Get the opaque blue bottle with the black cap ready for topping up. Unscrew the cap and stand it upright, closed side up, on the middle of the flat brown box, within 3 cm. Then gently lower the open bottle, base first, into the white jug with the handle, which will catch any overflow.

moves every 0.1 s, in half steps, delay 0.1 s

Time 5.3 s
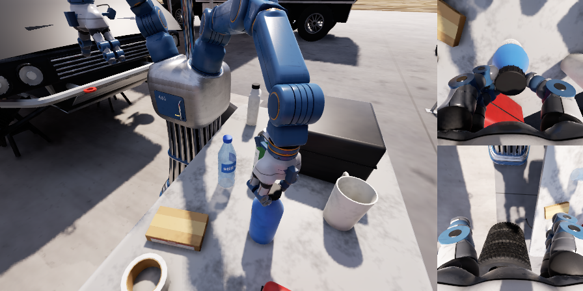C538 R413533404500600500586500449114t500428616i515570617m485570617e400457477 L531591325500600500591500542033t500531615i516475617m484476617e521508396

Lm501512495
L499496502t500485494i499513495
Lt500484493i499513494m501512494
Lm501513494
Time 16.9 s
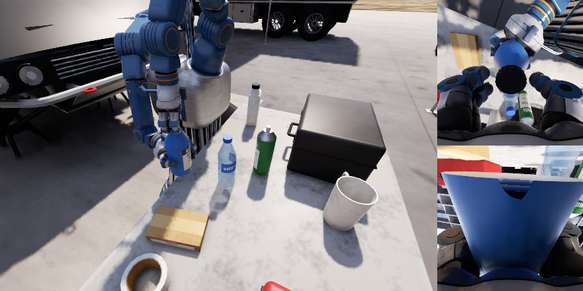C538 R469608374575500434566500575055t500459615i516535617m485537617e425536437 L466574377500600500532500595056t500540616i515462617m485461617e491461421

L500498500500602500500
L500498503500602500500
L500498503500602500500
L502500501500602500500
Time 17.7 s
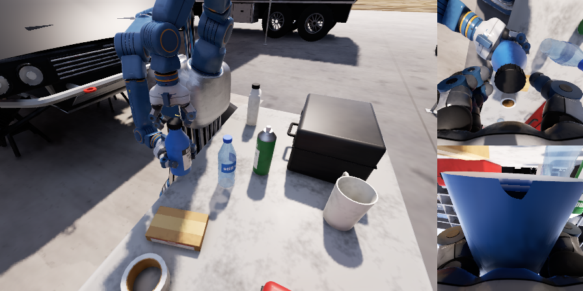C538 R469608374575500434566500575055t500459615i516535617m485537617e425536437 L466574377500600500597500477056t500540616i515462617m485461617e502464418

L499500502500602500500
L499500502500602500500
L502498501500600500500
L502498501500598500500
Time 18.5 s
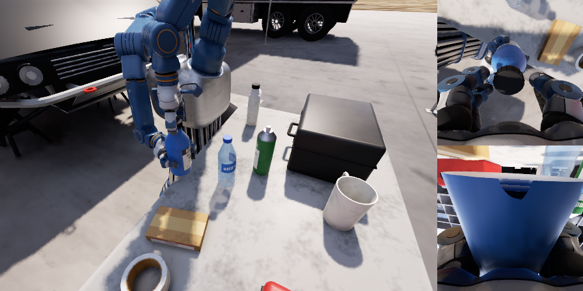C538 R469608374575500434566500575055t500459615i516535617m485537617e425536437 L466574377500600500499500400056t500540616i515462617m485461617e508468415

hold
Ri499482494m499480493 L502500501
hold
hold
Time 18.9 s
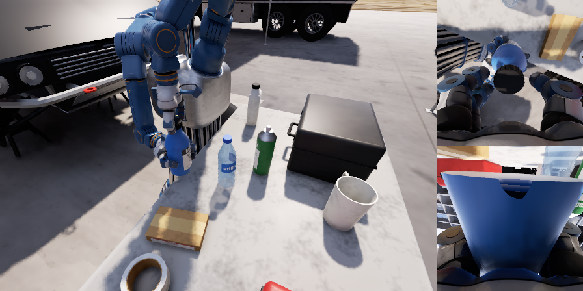C538 R469608374575500434566500575055t500459615i515535617m485537617e425536437 L466574377500600500498500400056t500540616i515462617m485461617e508468415

hold
L502500501
hold
L500500503
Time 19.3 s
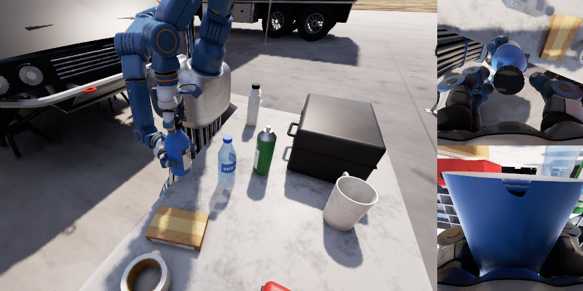C538 R469608374575500434566500575055t500459615i515535617m485537617e425536437 L466574377500600500499500400056t500540616i515462617m485461617e508468415

hold
hold
L500498503t500495500i500505500m500505500
L499496504
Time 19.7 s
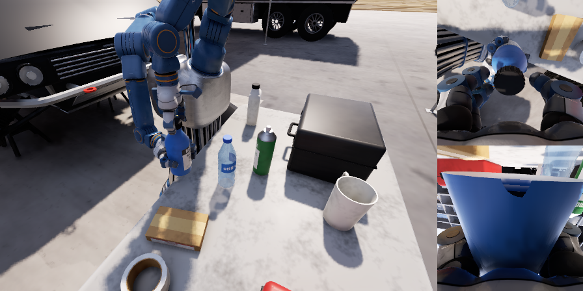C538 R469608374575500434566500575055t500459615i515535617m485537617e425536437 L466574377500600500499500400055t500539616i515462617m485462617e508468415

hold
L500498503t500495500i500505500m500505500
Lt500495500i500505500m500505500
Li500505500
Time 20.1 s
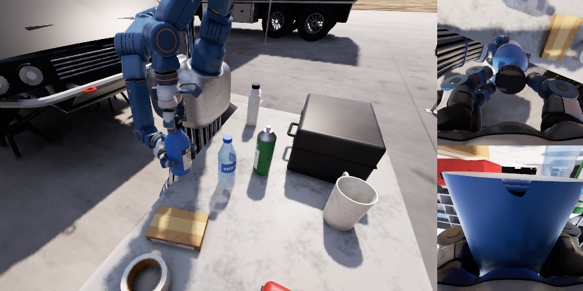C538 R469608374575500434566500575055t500459615i515535617m485537617e425536437 L466574377500600500499500400044t500534616i515468617m485467617e508467416

Lt500495500i500505500m500505500
Lt500501500i500505500m500505500
L502498501i500505500
L502496501500496500500i500505500m500505500
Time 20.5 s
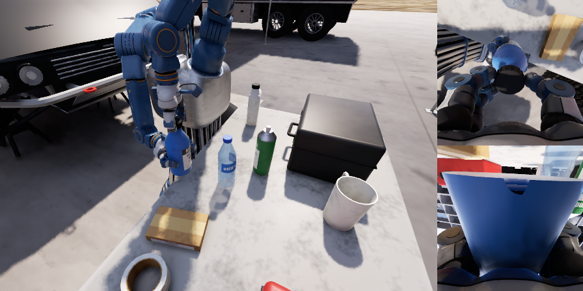C538 R469608374575500434566500575055t500459615i515535617m485537617e425536437 L466574377500600500499500400038t500533616i515472617m485472617e509467416

L500496503500476500500i500505500m500505500
L499498502500452500500i500505500m500505500
L500498500500426500500t500499500i500501500m500501500
L500498500498404499500t500491497i499505497m500506497
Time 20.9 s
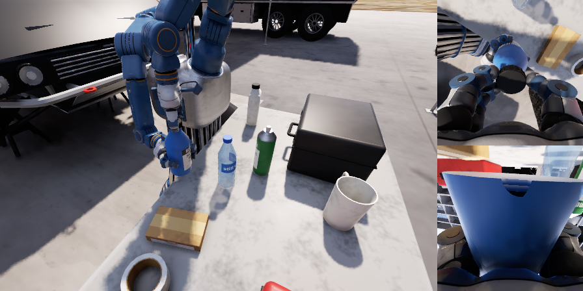C538 R469609374576500434566500576055t500459615i515535617m485537617e425536437 L466574377500600501534501406036t500534616i516476618m485475618e507466416

L500500500498394499500t500483493i499511494m500512494
L500500503500392500500t500478489i499516491m500517491
L502498501499392502500t500480490i499515492
L502498501500392500500t500481491
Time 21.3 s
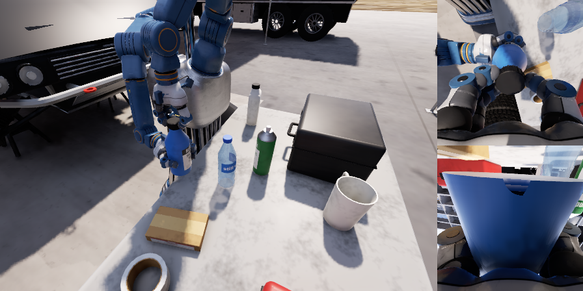C538 R469608374576500435565500576055t500459615i515535617m485537617e425536437 L466574377500600500596500470032t500531615i516477617m484475617e502464418

L500498500500394500500
L500498500498394499500
L500498503498392499500
L500498503500392500500
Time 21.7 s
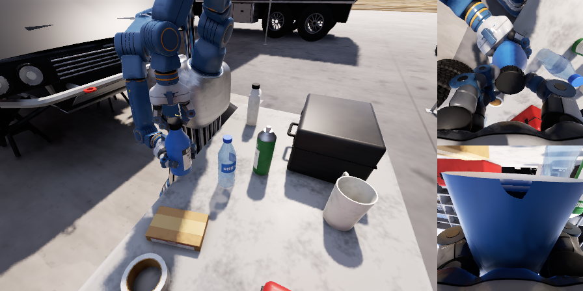C538 R469608374576500434566500576055t500459615i515535617m485537617e426536437 L466574377500600500591500541032t500531615i516477616m484475617e497462420

L502498501500394500500
L502500501500394500500
L502498501500392500500
L502498501500392500500
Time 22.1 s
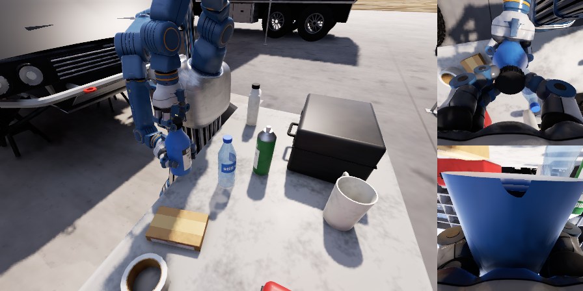C538 R469608374576500434566500576055t500459615i515535617m485537617e426536437 L466574377500600500521500598032t500531615i516477616m484475617e492461422

L502498501500394500500
L500500503498394499500
L499500502500392497500
L499498502500392500500t500482492i497515492m502517491
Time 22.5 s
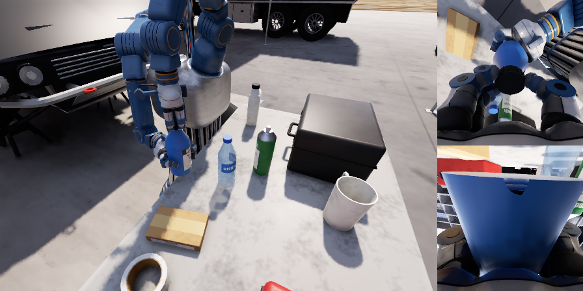C538 R469609374575500434566501575055t500459615i515535617m485537617e425536437 L466574377500600500451500587032t500530614i516477616m484475617e485460424

L502500501500394500500
L503500503498394499500
L502500501498394499500
L500500503500396500500
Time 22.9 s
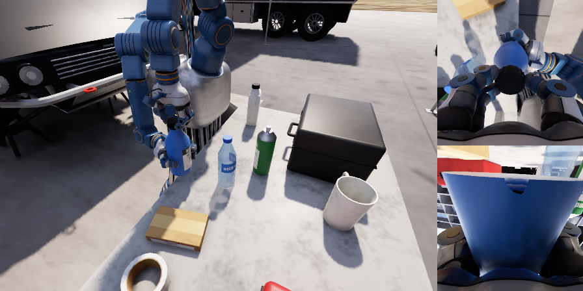C538 R469609375575499434566500575055t500459615i515535617m485537617e425536437 L466574377499600500403499523032t500530614i516477616m484475617e477460426

L499500502501416498500
L499498502501440498500
L500496503498468499500
L502492501
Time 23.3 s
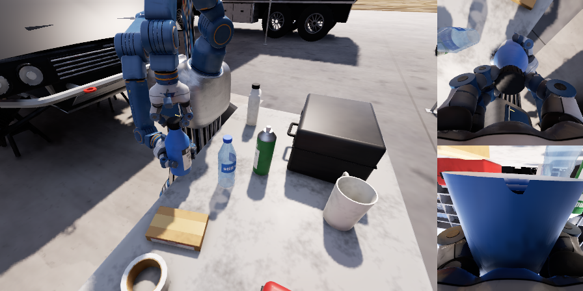C538 R469608374575499434566500575055t500459615i515535617m485537617e425536437 L466573377500600500403500475032t500531614i516477616m484475617e472461428

L502488501500500500500
L500488500
L499492502
hold
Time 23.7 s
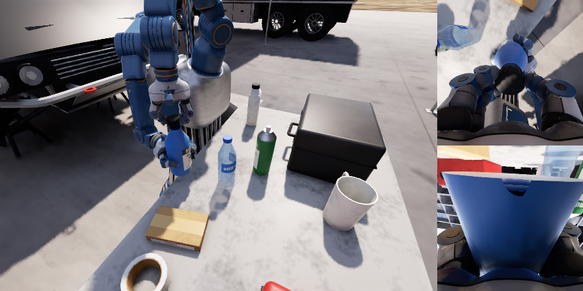C538 R469608374575500434566500575055t500459615i515535617m485537617e425536437 L466571377500600500403500475032t500531614i515477617m484475617e472460429

hold
hold
L501486496
L502480486500502500500
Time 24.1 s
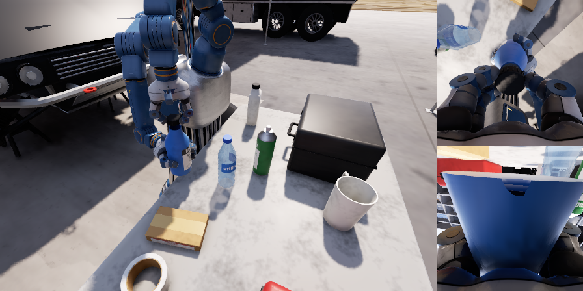C538 R469608374575500434566500575055t500459615i515535617m485537617e425536437 L466569376500600500403500476032t500531614i515477617m484475617e472459430

L505496460500514500500
L507520435500528500500
L506544421500536500500
L507558417500538500500
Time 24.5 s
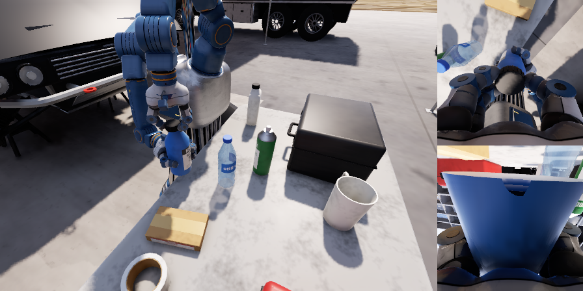C538 R469609374575500434566500575055t500459615i515535617m485537617e425536437 L467574364500600500400500494032t500531614i515477617m484475617e473467420

L507566420499540502500
L506570421499542502500
L506572424499542502500
L506574427497540500500
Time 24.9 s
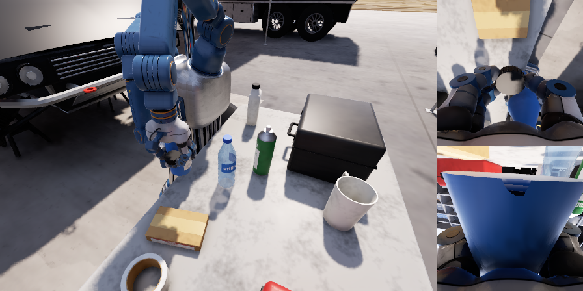C538 R469608374575500434566500575055t500459615i515535617m485537617e425536437 L468590346500600501403500525032t500531614i515477617m484475617e474486405

L505578431497540500500i497515493m504517491
L504582439499540502500
L504580449499538502500
L504574461497532500500
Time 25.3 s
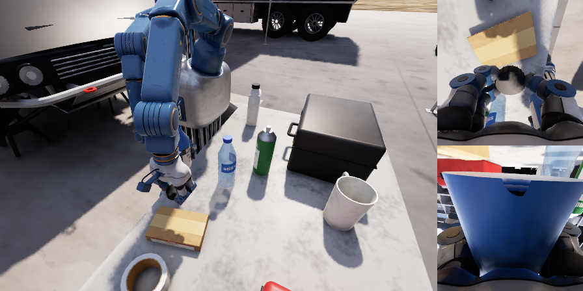C538 R469609374575500434566500575055t500459615i515535617m485537617e425536437 L469607332500600501415499552032t500530614i515477617m484475617e477509395

L501556480497518500500
L499536494
L498516499
L500504500
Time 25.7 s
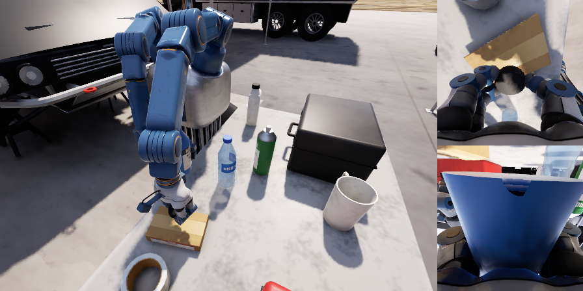C538 R469608374575500434566500575055t500459615i515535617m485537617e425536437 L470617329500600500419500559032t500530614i515477617m484475617e478519393

hold
L502498501500502500500
hold
hold
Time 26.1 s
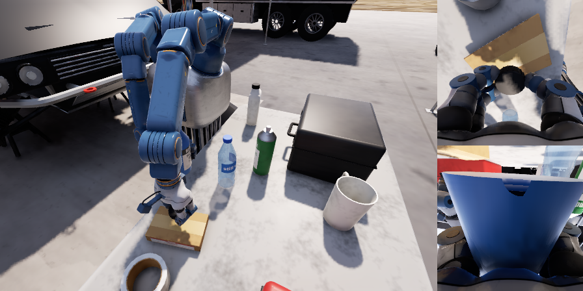C538 R469608374575500434566500575055t500459615i515535617m485537617e425536437 L470617329500600500420500560032t500530614i515477617m484475617e478519393

L499508502
L498518499
L498530499
L498538499
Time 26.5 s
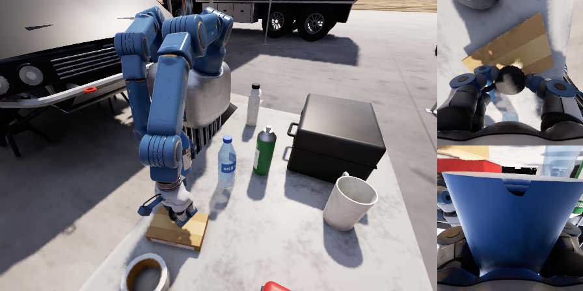C538 R469608374575500434566500575055t500459615i515535617m485537617e425536437 L469621329500600500420500560032t500530614i515477617m484475617e478524393

L498536499
L500528500
L500518500
L500512500
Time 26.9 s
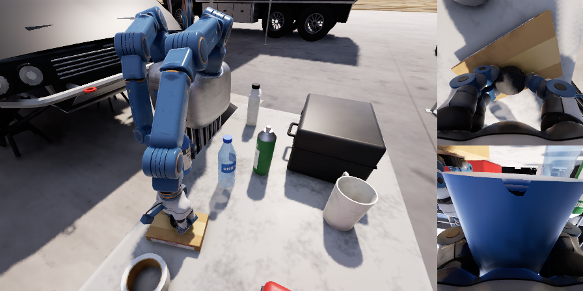C538 R469608374575500434566500575055t500459615i515535617m485537617e425536437 L469627329500600500420500560032t500530614i515477617m484475617e479531393

hold
hold
hold
Lt500491497i498508496m502509496
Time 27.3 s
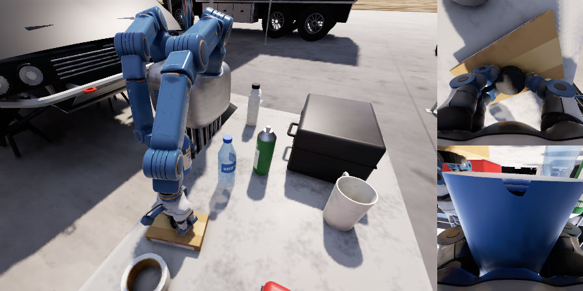C538 R469608374575500434566500575055t500459615i515535617m485537617e425536437 L469628328500600500420500560032t500530614i515477617m484475617e479532393

Lt500499500i500501500m500501500
Lt500501500i500499500m500499500
Lt500502500i500499500m500498500
L502502501t500502500i500498500m500498500
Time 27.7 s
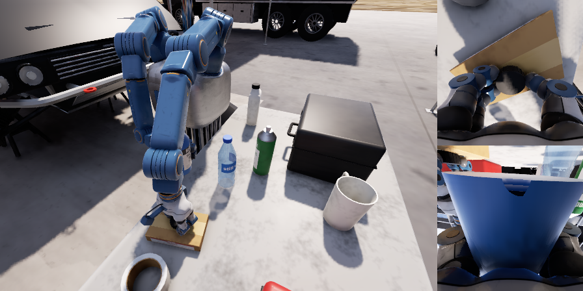C538 R469608375575500434566500575055t500459615i515535617m485537617e425536437 L469628328500600500420500560036t500533615i515475617m483474617e479532393

L502498501t500502500i500497500m501497500
L502486504t500510500i500486500m501487500
L502470504t500517501i499479500m502480500
L505444509496504502500t500513501i500483500m501485500
L512424517490508502500t500506501i500490500
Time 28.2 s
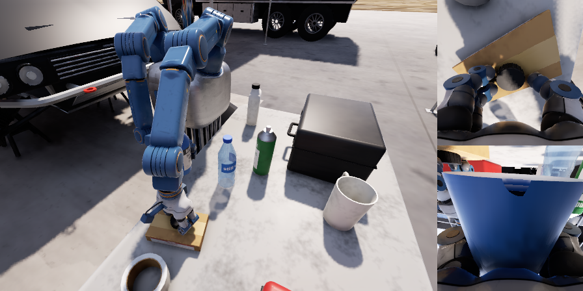C538 R469609374575500434566500575055t500459615i515535617m485537617e425536437 L470623329500600500420500560057t500543616i515463617m484463617e479522393

L519418527482516506500t500499500m500497500
L525422536475522511500t500498500i500499500
L528424547473526514500
L537426559473530517500
